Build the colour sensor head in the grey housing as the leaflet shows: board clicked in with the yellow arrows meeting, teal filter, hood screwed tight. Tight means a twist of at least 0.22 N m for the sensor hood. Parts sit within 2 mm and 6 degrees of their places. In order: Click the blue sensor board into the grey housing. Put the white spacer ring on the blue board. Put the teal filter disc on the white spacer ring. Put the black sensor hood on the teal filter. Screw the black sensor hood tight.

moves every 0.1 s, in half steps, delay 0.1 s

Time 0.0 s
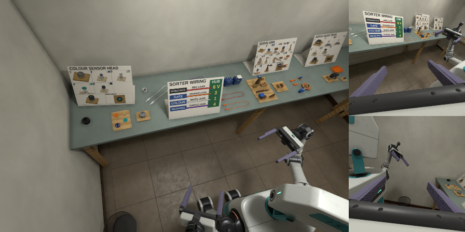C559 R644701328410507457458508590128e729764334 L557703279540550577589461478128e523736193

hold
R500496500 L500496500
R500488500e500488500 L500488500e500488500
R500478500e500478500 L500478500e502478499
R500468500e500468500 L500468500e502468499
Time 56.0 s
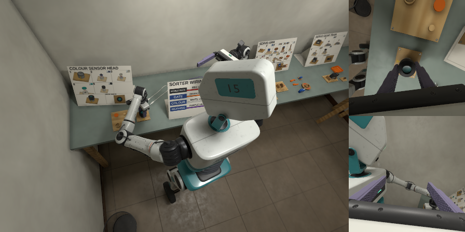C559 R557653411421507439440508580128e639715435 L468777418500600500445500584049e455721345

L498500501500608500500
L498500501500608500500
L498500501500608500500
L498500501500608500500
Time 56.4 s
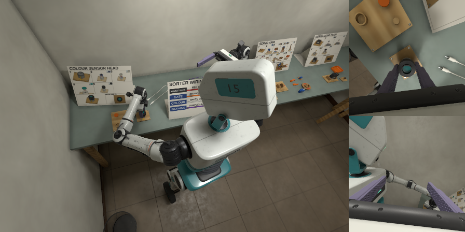C559 R557653411421507439440508580128e639715435 L468777418500600500524500597049e452716345

L498500501500608500500
L498500501500608500500
L498500501500608500500
L498500501500608500500
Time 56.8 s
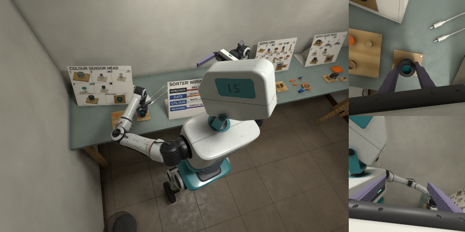C559 R557653411421507439440508580128e639715435 L468777418500600500588500548049e450713345

L498500501500606500500
L498500501500606500500
L498500501500608500500
L498500501500608500500
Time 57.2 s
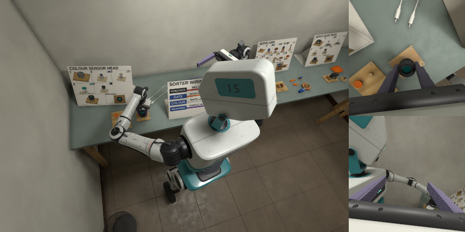C559 R557653411421507439440508580128e639715435 L468777418500600500595500469049e449709345

L498500501500606500500
L498500501500606500500
L498500501500608500500
L498500501501608502500
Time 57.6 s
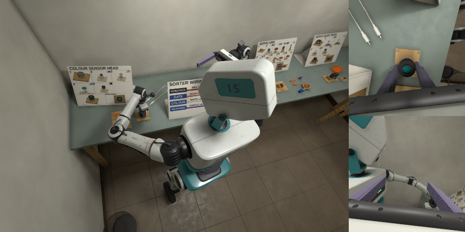C559 R557653411421507439440508580128e639715435 L468777418500600500542500409049e448707346

L498500501501606502500
L498500501501606502500
L498500501501608502500
L498500501501608502500
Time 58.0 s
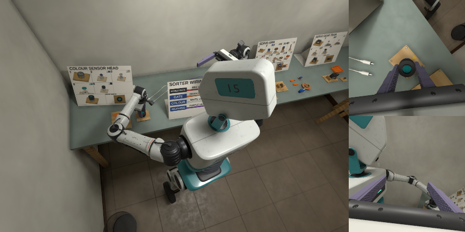C559 R557653411421507439440508580128e639715435 L468777418500600500461500408049e448704346

L498500501500604500500
L498500501500592500500
L498500501500572500510
L498500501500542500509
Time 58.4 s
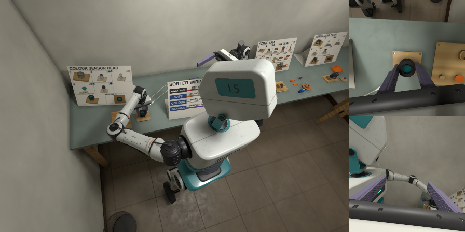C559 R557653411421507439440508580128e639715435 L468777418500600500408500461049e447702347

hold
hold
L502502499500494500500
L502500499500470500500
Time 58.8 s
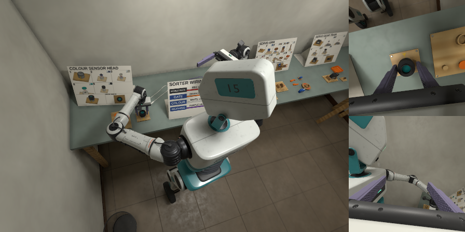C559 R557653411421507439440508580128e639715435 L468777418500600500402500479059e447702347

L502500499500440500500
L500500500500416500500
L501500502500400500500
L500500500500394500500
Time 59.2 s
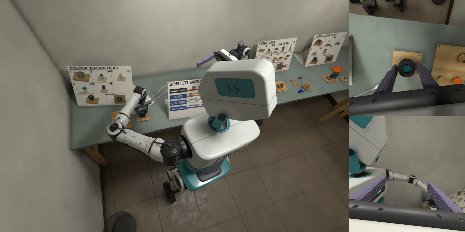C559 R557653411421507439440508580128e639715435 L468777418500600500419500441058e447703346

L502502499500394500500
L500500500500394500500
L500500500500392500500
L500500500501392502500
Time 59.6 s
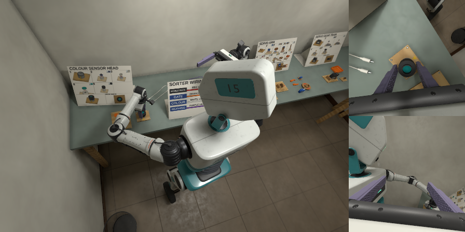C559 R557653411421507439440508580128e639715435 L468777418500600500487500401058e448705346

L500500500500394500500
L500500500502394499500
L500502500500392500500
L500500500500392500500
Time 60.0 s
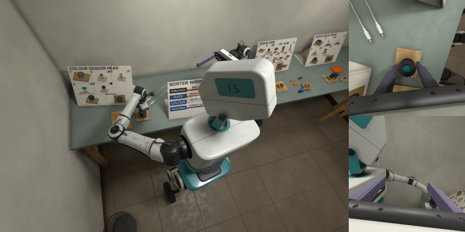C559 R557653411421507439440508580128e639715435 L468777418500600500564500423058e449707346

L500500500500394500500
L500500500500394500500
L500500500500394500500
L502500499500394500500
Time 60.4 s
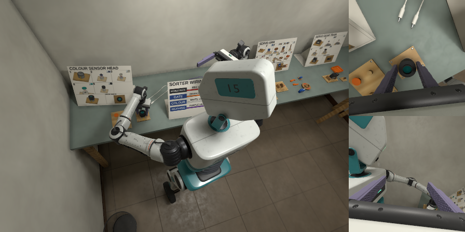C559 R557653411421507439440508580128e639715435 L468777418500600500600500495058e450710345

L500500500501392502500e509522498
L500500500500392500500
L500500500500394500500
L500500500500394500500
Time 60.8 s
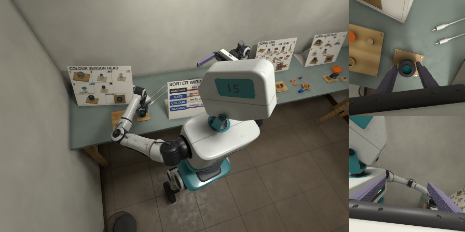C559 R557653411421507439440508580128e639716435 L468777418500600500571500570058e451714345

L500500500498394501500
L500500500500392500500
L498500501500392500500
L500502500500394500500
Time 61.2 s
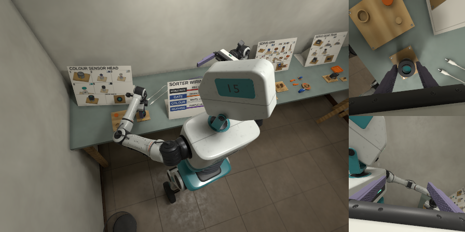C559 R557653411421507439440508580128e639715435 L468777418500600500497500600058e453718345

L500500500500396500500
L502500499500410500500
L500500500500428500460
L500500500500460500460
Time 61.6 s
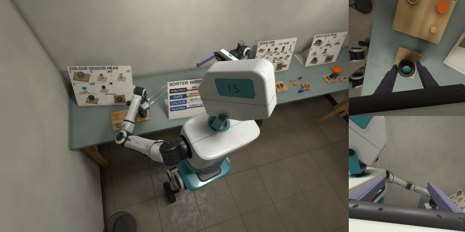C559 R557653411421507439440508580128e639715435 L468777418500600501428500570058e455722345

L500500500500488500460
hold
L500500500500502500460
L498500501500502500490
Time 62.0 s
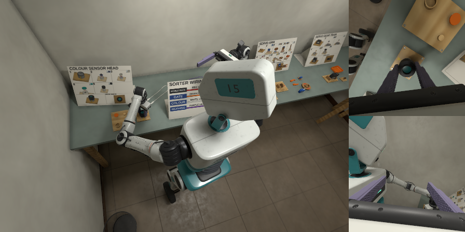C559 R557653411421507439440508580128e639716435 L468777418500600500417500555049e456723345

L498500501500500500490
L498500501500500500490
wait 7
L498500501500530500500
L498500501500562500500
